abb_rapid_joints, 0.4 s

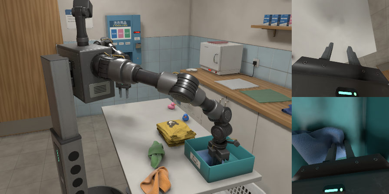R joints 79 70 -124 66 -46 17 -68, 400 -665 820, 2 7 -100, -32 -94 -8, 26. L joints 96 32 -116 123 -67 -8 29, 419 220 941, 0 0 -100, -50 87 0, 44. Torso joints 811. Base. Camera -432 -1229 1533, 56 76 -34, 80 -60 -2
T_ROB_R: MoveAbsJ [79.0,69.6,-123.9,65.9,-45.7,17.1,-68.2], vmax, fine, tool0;
T_ROB_R: g_MoveTo 25.8;
T_ROB_L: MoveAbsJ [96.1,31.7,-116.3,123.2,-67.5,-7.9,28.6], vmax, fine, tool0;
T_ROB_L: g_MoveTo 44.3;
Set_torso [810.6];
Set_base [0.0,0.0,0.0];

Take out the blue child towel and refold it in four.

T_ROB_R: MoveAbsJ [79.0,69.6,-123.5,67.4,-45.6,15.5,-67.3], vmax, fine, tool0;
T_ROB_R: g_MoveTo 17.1;
T_ROB_L: MoveAbsJ [96.2,31.6,-116.3,123.0,-67.5,-7.8,28.6], vmax, fine, tool0;
